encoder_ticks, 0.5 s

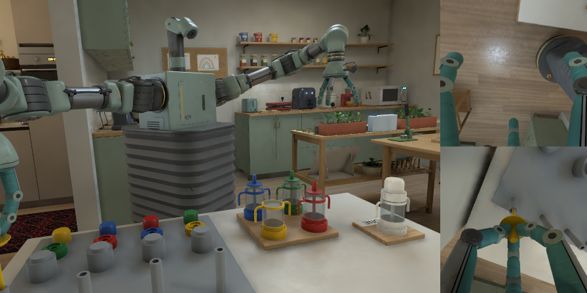R joints 76 84 -64 59 -141 124 58, 339 -728 190, 0 0 -100, 61 79 0, 6, tips 0 -12 146, 10 6 146, -9 5 146. L joints 117 47 -100 81 -119 128 -102, 526 338 337, 0 0 -100, 0 -100 0, 142, tips 0 82 147, 71 -41 147, -71 -41 147. Torso joints 323. Base. Camera 858 -842 373, -60 78 -17, 80 60 -4
2911,3009,1325,2719,445,3459,2705,6,0,-12,146,10,6,146,-9,5,146,3382,2587,906,2969,690,3508,885,142,0,82,147,71,-41,147,-71,-41,147,323,0,0,2048

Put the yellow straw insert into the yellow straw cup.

2974,3001,1335,2912,362,3619,2752,0,0,0,140,-5,-3,136,6,-4,136,3382,2587,906,2969,690,3508,885,142,0,82,147,71,-41,147,-71,-41,147,323,0,0,2048
